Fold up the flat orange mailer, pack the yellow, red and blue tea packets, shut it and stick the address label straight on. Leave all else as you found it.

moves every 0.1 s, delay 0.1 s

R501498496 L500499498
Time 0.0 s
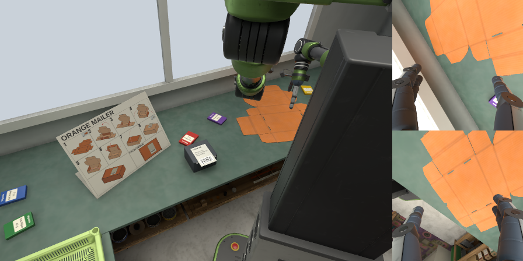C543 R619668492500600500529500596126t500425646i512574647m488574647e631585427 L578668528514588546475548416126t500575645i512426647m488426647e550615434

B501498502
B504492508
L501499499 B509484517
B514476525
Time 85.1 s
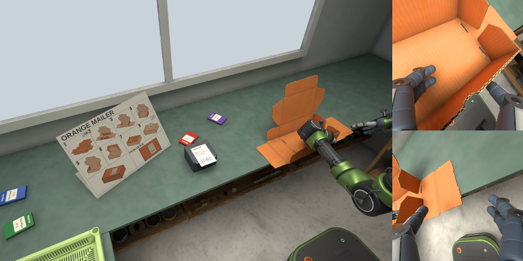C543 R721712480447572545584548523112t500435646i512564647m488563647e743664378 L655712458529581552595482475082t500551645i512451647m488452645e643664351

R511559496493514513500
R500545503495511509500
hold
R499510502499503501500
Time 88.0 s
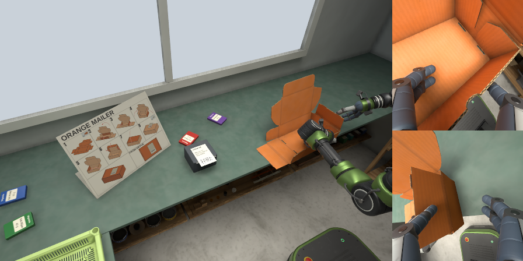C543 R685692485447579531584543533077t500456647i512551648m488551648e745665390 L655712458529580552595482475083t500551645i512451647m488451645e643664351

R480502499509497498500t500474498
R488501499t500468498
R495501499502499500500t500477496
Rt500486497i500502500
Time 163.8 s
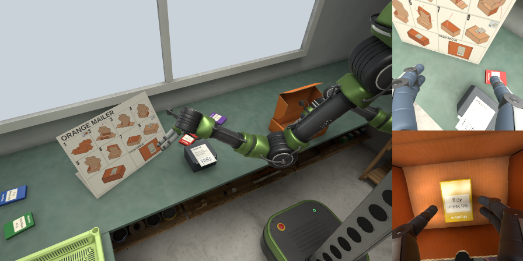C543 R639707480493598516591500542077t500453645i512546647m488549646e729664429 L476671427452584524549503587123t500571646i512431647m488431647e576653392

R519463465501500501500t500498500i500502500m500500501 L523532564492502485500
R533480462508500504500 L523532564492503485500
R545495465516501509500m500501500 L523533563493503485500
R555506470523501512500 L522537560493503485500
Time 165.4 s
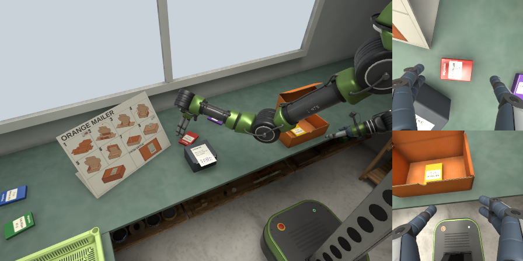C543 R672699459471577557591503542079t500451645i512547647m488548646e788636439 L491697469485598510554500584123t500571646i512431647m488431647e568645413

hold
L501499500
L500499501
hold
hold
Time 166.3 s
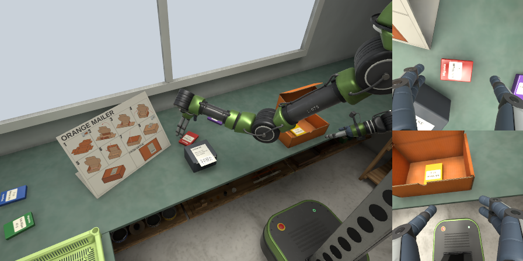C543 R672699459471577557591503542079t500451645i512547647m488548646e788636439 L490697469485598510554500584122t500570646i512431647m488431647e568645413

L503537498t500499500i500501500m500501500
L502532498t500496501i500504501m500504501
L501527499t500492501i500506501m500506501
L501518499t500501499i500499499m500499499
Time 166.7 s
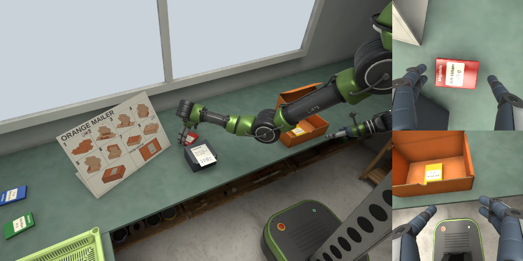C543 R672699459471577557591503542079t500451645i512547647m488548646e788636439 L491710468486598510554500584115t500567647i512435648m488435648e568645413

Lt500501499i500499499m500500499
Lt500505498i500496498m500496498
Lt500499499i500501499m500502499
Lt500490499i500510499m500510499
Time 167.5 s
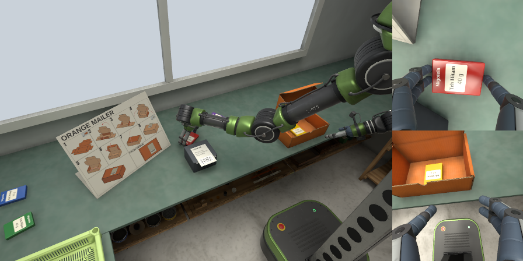C543 R672699459471577557591503542079t500451645i512547647m488548646e788636439 L491715468485598510554500584092t500556645i512446647m488447646e567644413

Lt500495500i500502500m500503500
Lt500490501i500506501m500507501
Lt500486501i500509501m500510501
hold
Lt500488500i500510500m500511500
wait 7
L493479514
L490459526500501500500
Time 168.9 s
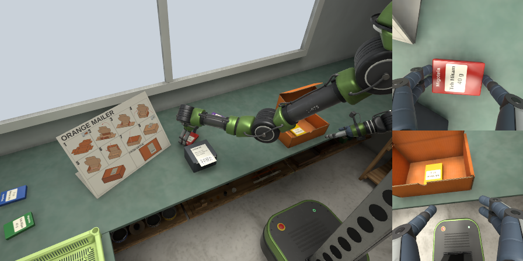C543 R672699459471577557591503542079t500451645i512547647m488548646e788636439 L491715468485598509554500584089t500554645i512447647m488447646e567644413

L503444519
L524443500500502500500
L547452480500502500500
L562461469500503500500i500500501m500514501
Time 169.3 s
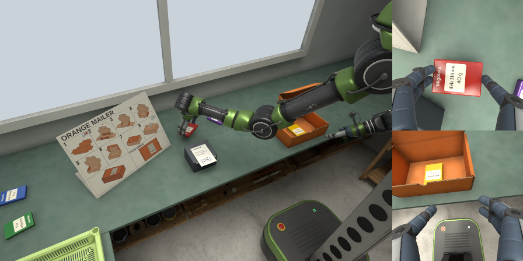C543 R672699459471577557591503542079t500451645i512547647m488548646e788636439 L491701474485598510555500584086t500552645i512453647m488446646e568644415

L573472466500503500500t500491501m500510501
L578480467500504499500t500492501i500499500
L581486471499505499500t500491501i500501500m500515501
L582490474499506499500t500491500
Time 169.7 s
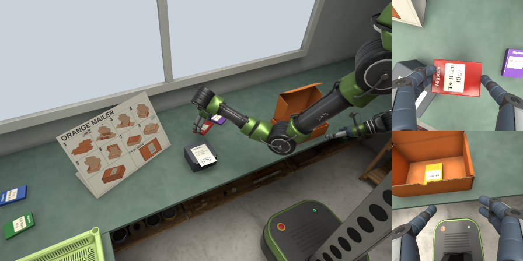C543 R672699459471577557591503542079t500451645i512547647m488548646e788636439 L513690464485598511557500582086t500552646i512452647m488445646e586656406

L584493479499507499500t500489500i500503500m500518500
L585495482500507499500m500517500
L586497485500508499500i500503500
L586499488500509499500
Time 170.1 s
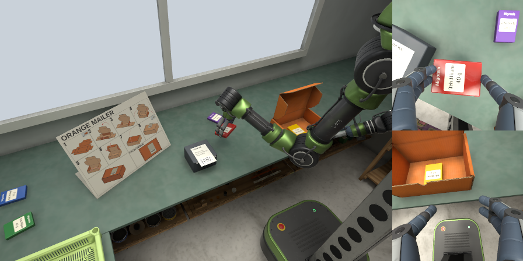C543 R672699459471577557591503542079t500451645i512547647m488548646e788636439 L540687457486598511563500578086t500552646i512453647m488446646e606663397

L586500492500510499500
L586501495500510499500
L586502499500511499500
L586503502500512499500
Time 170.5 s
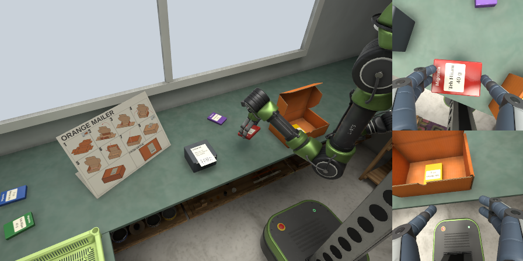C543 R672699459471577557591503542079t500451645i512547647m488548646e788636439 L567687455487598512570501571085t500552646i512453647m488446646e624664385

L586504504500512499500
L585505506501513499500
L584506509501514499500
L584506512501515499500
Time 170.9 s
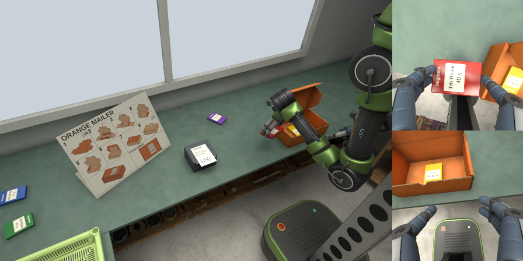C543 R672699459471577557591503542079t500451645i512547647m488548646e788636439 L595688457488598513579501561085t500552646i512453647m488446646e632662371

L584506514501515499500
L582507516500515499500
L570507525500511498500
L555506536
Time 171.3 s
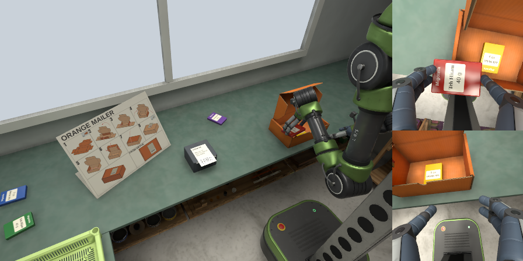C543 R672699458471577557591503542079t500451645i512547647m488548646e788636439 L623690462490598515588501547085t500552646i512453647m488446646e624661363

L539507544
L528510546
L516521536
L508532523
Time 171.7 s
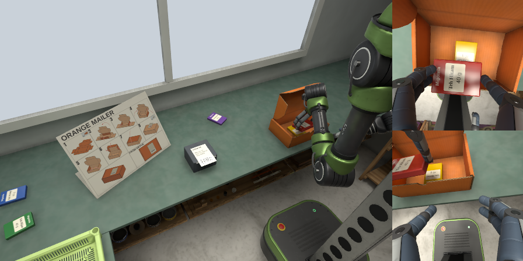C543 R672699459471577557591503542079t500451645i512547647m488548646e788636439 L638693474492599515590501543085t500552646i512453647m488446646e619664376

L502537510501501500500
L500537504
L500532500
L500526500
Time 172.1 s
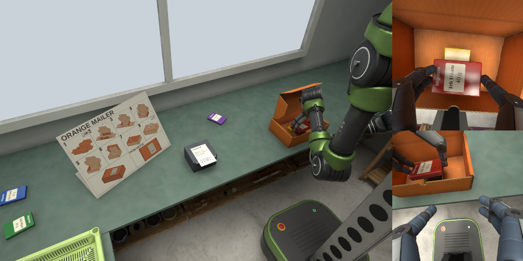C543 R672699459471577557591503542079t500451645i512547647m488548646e788636439 L640704481492599515591500542085t500552646i512453647m488446646e619664380

L500516500
hold
L499507499t500494500i500502500m500509501
Lt500495500i500501500m500508501
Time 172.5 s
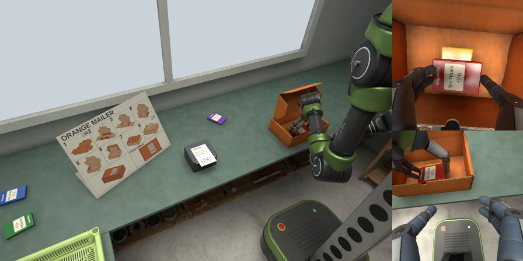C543 R672699458471576557591503542079t500451645i512547647m488548646e788636439 L640709481492598516591501542084t500551646i512452647m488447646e619664380

hold
Lt500495500
Lt500497500i500501500m500505501
L499505498t500499500i500501500m500501500
Lt500501500i500499500m500499500
L499504499t500503500i500497500m500498500
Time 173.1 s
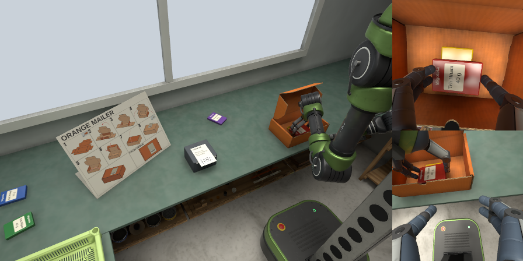C543 R672699458471576557591503542079t500451645i512547647m488548646e788636439 L640709481491598516591502542086t500552645i512451646m488446645e619664380

L499502499t500504500i500496500m500497500
Lt500507500i500491500m500495500
L500497499t500509500i500486500m500492501
L500497499i500486500
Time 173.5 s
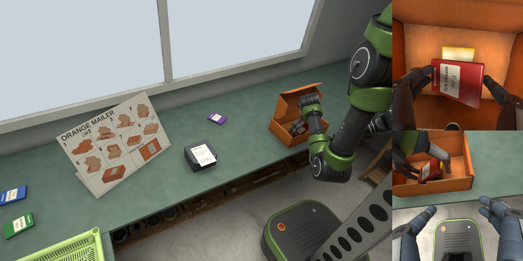C543 R672699459471577557591503542079t500451645i512547647m488548646e788636439 L640710481492598516591501542095t500556645i512446646m488441645e619664379

L501492497m500498501
L502480493t500502500i500499500m500502501
L505469488i500504500
L507463484
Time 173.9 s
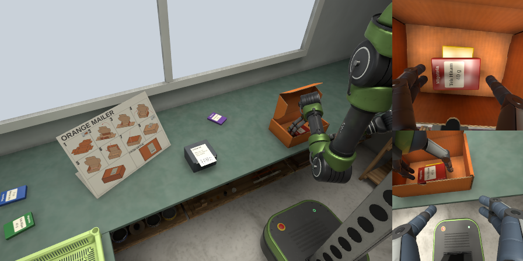C543 R672699459471577557591503542079t500451645i512547647m488548646e788636439 L640708480492598516591500542111t500563645i512433646m488436646e619664379

L509463478
L513467470
L502472467500496500500t500494500i500506500m500505500
L475479470500487500500
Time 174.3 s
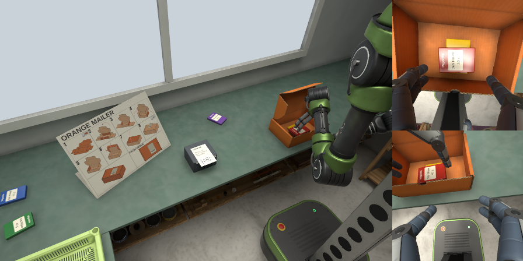C543 R672699459471577557591503542079t500451645i512547647m488548646e788636439 L643696474492598516591500542109t500564645i512438646m488437647e618664375

L447484476500479501500i500506500m500505500
L430488479500474501500t500495500i500504500m500505500
L424489481500472502500m500502500
L422489481500471502500t500493501i500506501m500505501
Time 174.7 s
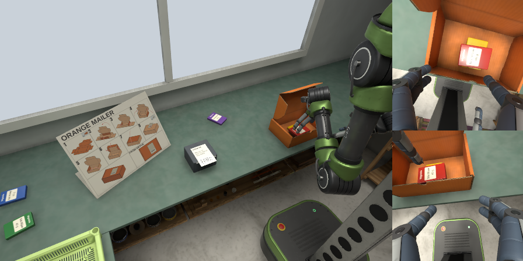C543 R672699458471577557591503542079t500451645i512547647m488548646e788636439 L631690465489598515582500558097t500557645i512444646m488443647e620661365

L421489481500471503500t500499500i500501500m500502500
L421489481501471503500
L421489481501471503500
L421489482500471503500
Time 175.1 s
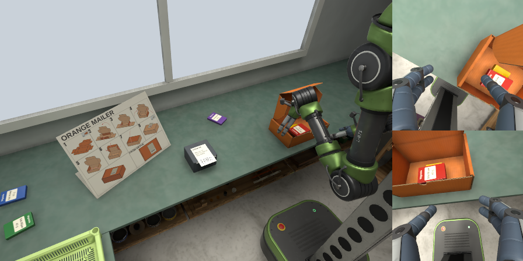C543 R672699459471577557591503542079t500451645i512547647m488548646e788636439 L605686459484598511559501581090t500554646i512447647m488446647e630660361

L420489482500471503500
L420490482500471503500
L420490481500471503500
L420489482500471503500
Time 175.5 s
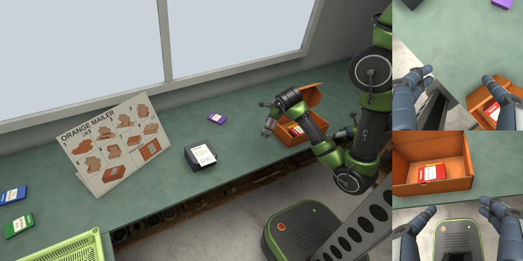C543 R672699459471577557591503542079t500451645i512547647m488548646e788636439 L580682453479598506530501595092t500555645i512446646m488446647e635662370

L431490484500475503500
L454493489
L477497494500492502500
hold
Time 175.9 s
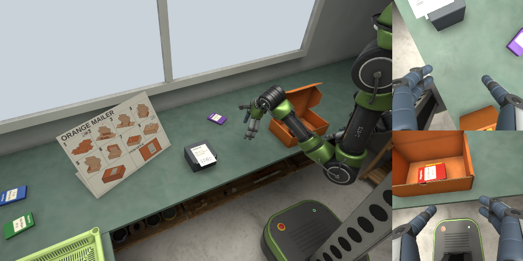C543 R672699459471577557591503542079t500451645i512547647m488548646e788636439 L557679447477597500502501600092t500555645i512446646m488446647e630664381

hold
hold
hold
hold
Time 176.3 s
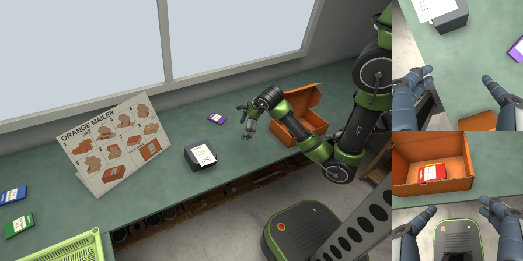C543 R672699459471577557591503542079t500451645i512547647m488548646e788636439 L555679447476597499499501600092t500555645i512446646m488446647e629664382

hold
L499501500
hold
hold
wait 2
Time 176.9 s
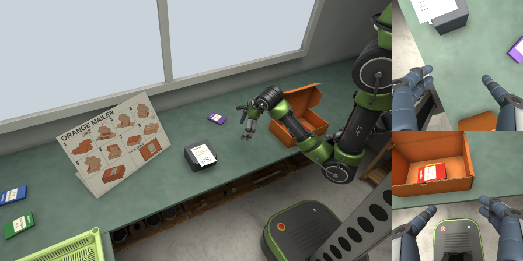C543 R672699459471577557591503542079t500451645i512547647m488548646e788636439 L555680447476597499499501600092t500555645i512446646m488446647e629664382

B500503500
B500509500
B501516500
B501523500
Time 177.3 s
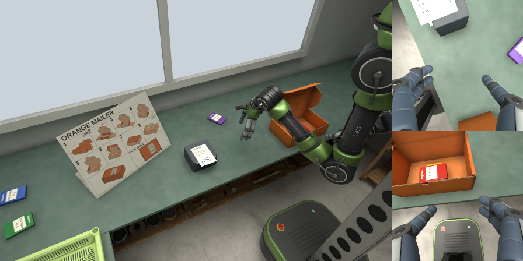C543 R670699458471577557591504542079t500451645i512547647m488548646e786636438 L553679446475597499499501600092t500555645i512446646m488446647e628664381

L497501498500500499500 B502530500
B502536500
B502542501
B502547501
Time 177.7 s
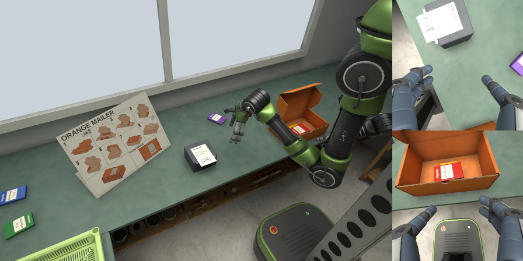C543 R657699453471577557591503542079t500451645i512547647m488548646e775637434 L540680441476597499499501600092t500555645i512446646m488446647e616664377

B503552500
B503557500
B503561501
B503564501
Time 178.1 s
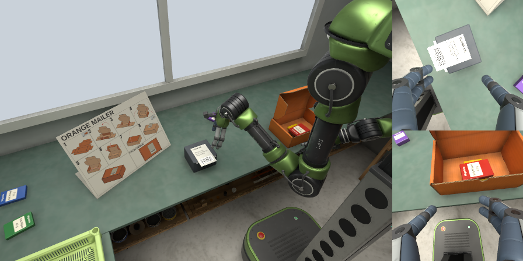C543 R635699444471577557591504542079t500451645i512547647m488548646e754636425 L518679432476597499499501600092t500555645i512446646m488446647e595664368

B503567500
B503570500
B503571501
B504572501
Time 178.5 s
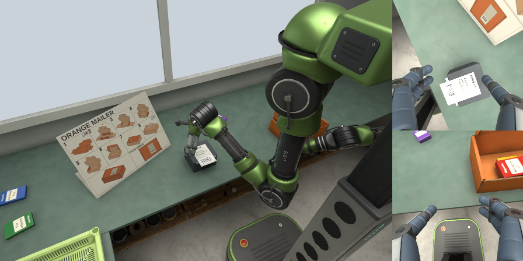C543 R607699433471577557591503542079t500451645i512547647m488548646e727636414 L490679420476597499499501600092t500555645i512446646m488446647e568664357

B504572501
B503572500
B503571500
B503569501
